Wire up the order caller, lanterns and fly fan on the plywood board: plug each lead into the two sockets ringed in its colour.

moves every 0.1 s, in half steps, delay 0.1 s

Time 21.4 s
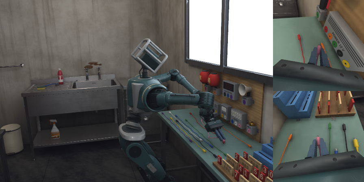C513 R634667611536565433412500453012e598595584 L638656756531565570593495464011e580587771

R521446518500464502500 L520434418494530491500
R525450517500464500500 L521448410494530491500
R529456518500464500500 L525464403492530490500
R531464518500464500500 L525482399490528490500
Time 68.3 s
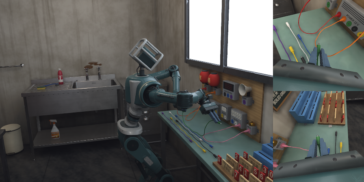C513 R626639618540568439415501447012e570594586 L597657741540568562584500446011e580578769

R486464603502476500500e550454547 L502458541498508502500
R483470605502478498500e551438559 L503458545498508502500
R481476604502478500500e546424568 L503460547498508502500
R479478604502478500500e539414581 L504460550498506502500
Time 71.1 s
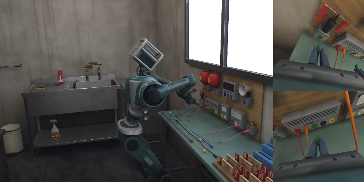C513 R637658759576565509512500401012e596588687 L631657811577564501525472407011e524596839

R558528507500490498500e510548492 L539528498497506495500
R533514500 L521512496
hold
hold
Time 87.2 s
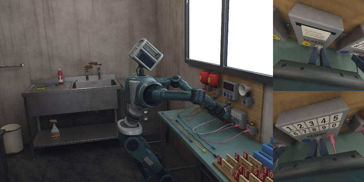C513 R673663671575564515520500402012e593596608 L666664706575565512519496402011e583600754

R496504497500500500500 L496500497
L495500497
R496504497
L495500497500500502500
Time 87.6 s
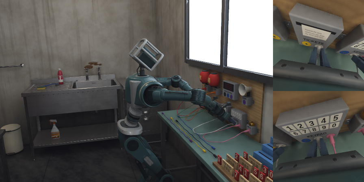C513 R673663671575564516520500402012e592596607 L666664706576564513520496402011e583599754

hold
hold
R496504497500502502512 L496500497500500502513
R498504498 L498500498
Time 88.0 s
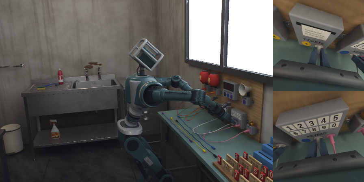C513 R673663671575564516520500402012e592596607 L666664706576564513520496402011e583599754

hold
R500498500 L498498500
R486488497 L484488499
R469474492 L466474497
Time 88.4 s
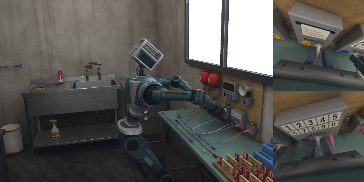C513 R673664670575564515519500402024e592596607 L666664706575565512520496402024e583599754

R454460477504510501500 L441460500496494499500
R448456465507522504503e468476465 L417454506490488498500
R447460457507532504500e470484467 L405458516490482498497
R452468454504536501500e475492473 L406464522492478498500
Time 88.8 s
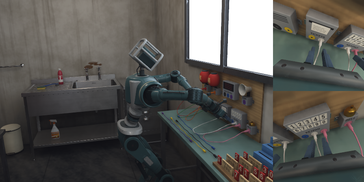C513 R663655665575565509509504400027e587593600 L651655706575564514525491404023e582590760

R458476453502538500500 L409472527494474499500
R462480456502538500500 L413478530496472497500
R461488460500538500500 L416482532498470500500
R462492464498536500500 L420486533500470500500
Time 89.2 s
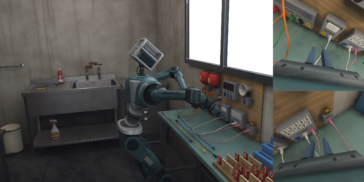C513 R654650655575566489481506402027e583592596 L632649712573564524542486410021e581582765

R463494468498536500500 L424488536502468502500
R463496472498538500500 L427492539504468503500
R462500474498538502500 L429496539504468503500
R462502478498538502500 L433498540504468503500e493480486
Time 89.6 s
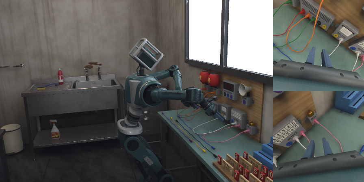C513 R645649648569565469455505411027e584592597 L616646719565564540561487422021e580579765

R461504480498538502500e520494524 L437500540504468503500e486462477
R461506480496536501500 L439502541504468503500e487466481
R459506482496536501500 L443506542503466505500e489472484
R457512481498538502500 L445508540503466505500e492480488
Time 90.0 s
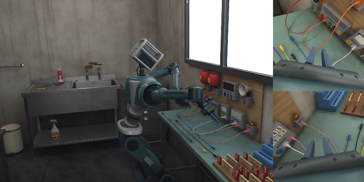C513 R637650644557565450432502426027e587591602 L602647728553564555578490438021e578574762

R457514479498538502500 L446510538503468505500e495488493
R456516477498536502500e513502515 L447514538503468505500e493486493
R454516477498536502500e509494514 L449518539501468504500e497492495
R453518472498536502500e506490509 L452520537501468504500
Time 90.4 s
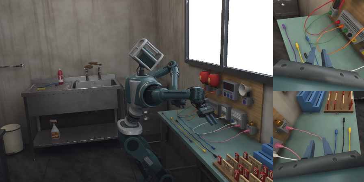C513 R627653639540565435415500448027e591592605 L591649736536565567591493458021e577570760

R451522468498538502500e503494505 L454524538501468504500
R449526461498538502500e497506495 L458528537503468505500
R448528455498538500500 L461530533503470505500
R447532447500538500500 L465536532501468504500
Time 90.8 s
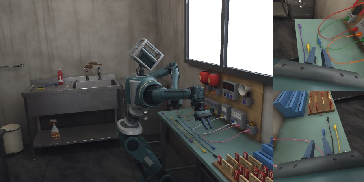C513 R616658632520564426404499473027e591592606 L581655744517564574598497480021e578573762

R447536438500536500500 L471540531502468502500
R448538435500534500500 L476542530502470502500
R458532443500528498500 L484536521499476504500
R470524455500520498500 L491526515500482502500
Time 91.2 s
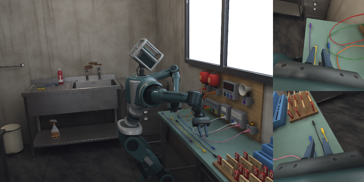C513 R605666618500564423400499500027e585597598 L575663751499564577600499503021e580579765

R485512475500512498500 L496514507500490500500
R496504491500504500500
hold
hold
hold
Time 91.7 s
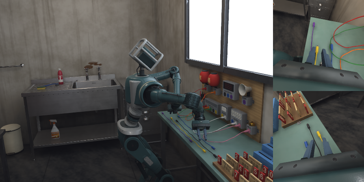C513 R603668614494564423400500507027e581599594 L574666752493564576600500509021e581582767

hold
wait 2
R497524475500508500500 L498528512500514502504
R494548450500514500500 L497556526500524502500
R493552444500510500500 L496562528500520500500
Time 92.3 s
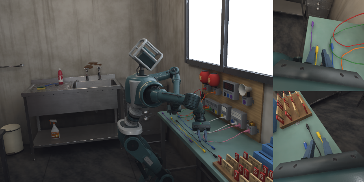C513 R602672610491564424401500511027e580599593 L574670754498564577600500503025e581583767

R495542454 L500550522
R494528466 L499534516
R496518479 L500520508
L499510504
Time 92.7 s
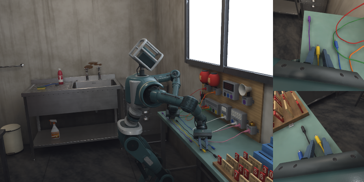C513 R601680601489564424401500514027e576602590 L573679758503564577600500497025e582590767

R500502498
hold
R500502498500502500474 L500504500500500502475
hold
hold
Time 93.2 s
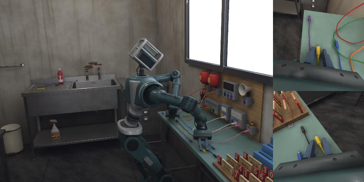C513 R601680601490564424401500514027e575602589 L574680758503564577600500496025e582591767

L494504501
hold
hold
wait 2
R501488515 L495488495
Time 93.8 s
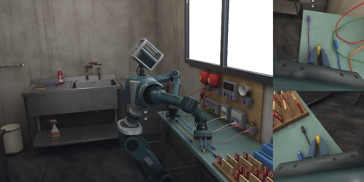C513 R601680601489564424401500514012e575602589 L574680758504564577600499496011e582591767

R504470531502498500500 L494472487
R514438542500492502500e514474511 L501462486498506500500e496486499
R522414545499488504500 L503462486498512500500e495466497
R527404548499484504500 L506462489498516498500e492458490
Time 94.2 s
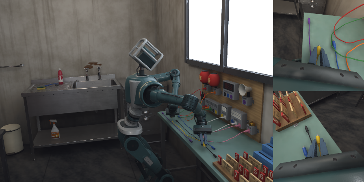C513 R603671607492564424401499510012e577600591 L574674756505565576600500493011e582588767

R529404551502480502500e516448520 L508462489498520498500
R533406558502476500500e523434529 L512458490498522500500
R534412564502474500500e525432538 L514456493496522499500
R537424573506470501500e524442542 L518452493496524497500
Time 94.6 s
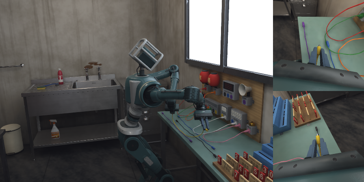C513 R610650619503565424400498494013e581589595 L576665753517566573598499479011e580579766

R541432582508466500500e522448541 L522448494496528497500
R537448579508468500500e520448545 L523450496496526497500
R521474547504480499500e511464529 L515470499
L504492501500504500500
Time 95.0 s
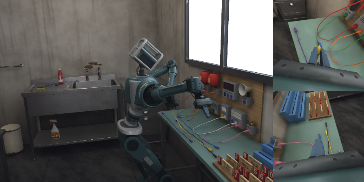C513 R617637635520569431404499471000e586577604 L580655752531567567592496461011e576569770

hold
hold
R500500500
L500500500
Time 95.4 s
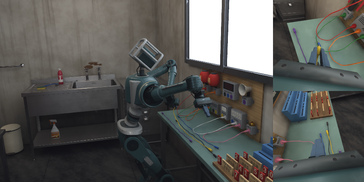C513 R617637636521569431405499470000e586576605 L580655752532567567592496461011e576568771

hold
R502502500500500500516
R512518500504498501500
R525540497508498500500
R528558481515496499500
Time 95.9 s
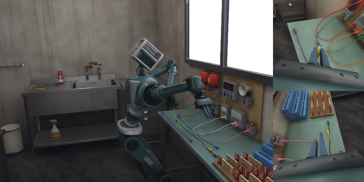C513 R619640636522570432405500469012e586576605 L580655752531567567592496461011e576568771

R526564462516494499500
R508558440513496498500
R489546424504498499500
R474534417496500499500e441546439
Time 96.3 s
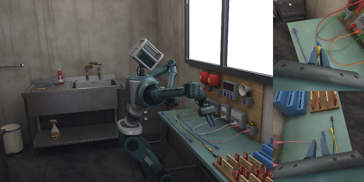C513 R623652626524576440406504467016e581584597 L580655752531567567592496461011e576568771

R466528416488504500500e441552446
R464534415484508499500e451550462
R467540422480508500500e459550469
R476538438482504498500
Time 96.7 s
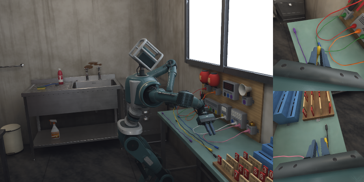C513 R616660608522570432404501471016e569594586 L580655752531567567592496461011e576568770

R484532456488502498500
R494518476494502499500
hold
R500502500
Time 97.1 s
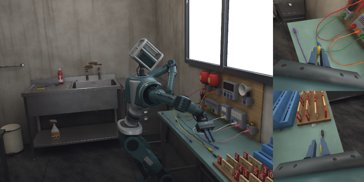C513 R613665599521564426404500473016e565599583 L580654752531567567592496461011e576568771

hold
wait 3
R500500502
hold
hold
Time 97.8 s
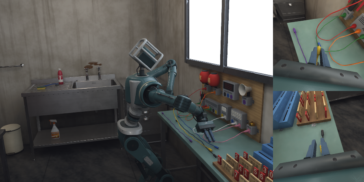C513 R613665600521564426404500473016e565599583 L580655752531567567592496461011e576568771

hold
R515530476500500500504e498512498
R529560455e502522500 Le500502502
R524564460
R510548482
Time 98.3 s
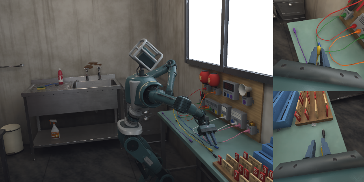C513 R616672595520564426404500473020e565601583 L580655752531567567592496461011e576568771

R503532496500500498500
R500520500
R491510502500500500500
R485502505
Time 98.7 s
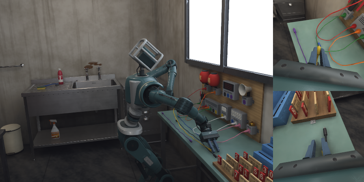C513 R617680593521564426404500473020e567603584 L580655752531567567592496461011e576568771

R482498517
R484498527
R487500534
R489500536
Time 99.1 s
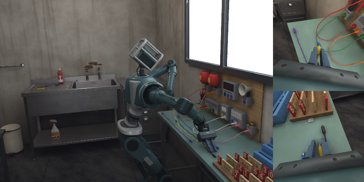C513 R614680595521564426404500473020e568603584 L580655752531567567592496461011e576568771

R489500535
R489502533
R494502519
R498500508
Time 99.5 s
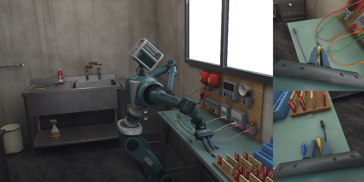C513 R612680603521564426404500473020e572604587 L580655752531567567592496461011e576568771

hold
R500500500500500500480
hold
hold
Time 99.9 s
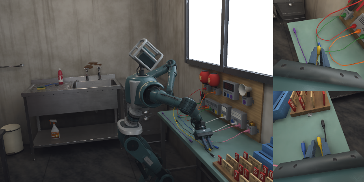C513 R611680604521564426404500473020e573604588 L580655752531567567592496461011e576568771

hold
hold
hold
R498482508
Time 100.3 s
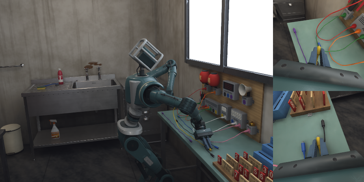C513 R611680604521564426404500473012e573604588 L580655752531567567592496461011e576568771

R496460518500498500500 L502496500500502500500
R503432527504488501500 L516474499498510498500
R512410533510478502500 L531452498496518497500
R518402540509474504500 L539446498495520495500
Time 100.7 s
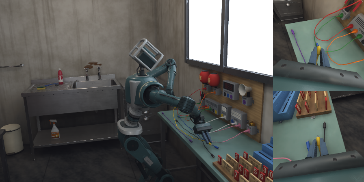C513 R612669609525566429406501467012e571602586 L583651752535568565590495456011e575567772

R523404547507470504500 L543450498493522495500
R527412558504468503500 L550458496493526495500
R528418567502470502500e525466517 L550466496493528495500
R531428580500470500500e543460529 L552476494491528494500
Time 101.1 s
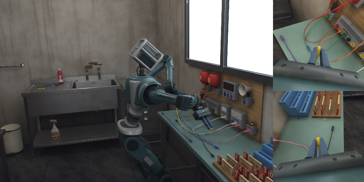C513 R617649620538570440415501447012e568597584 L592641752548569554581489442011e568559781

R531440588500468498500e548462536 L552486494491528494500
R528458597500466498500e555468550 L548496493489530494500
R526474605498466498500e560470555 L540504494489530494500
R523492611499466496500e562474565 L533508496487530493500
